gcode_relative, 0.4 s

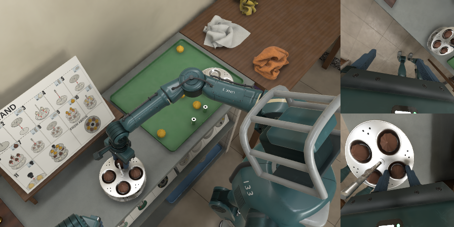R 565 -34 90, 5 9 -99, 91 -41 1, 44. L 495 308 303, 0 0 -100, 0 -100 0, 110. Base. Camera 232 401 1292, 15 -49 -86, -96 -28 -1

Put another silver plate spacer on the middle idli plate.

T1 G91 G1 X-30.2 Y-53.6 Z29.6 A2.7 B-0.9 C3.2 S41.3
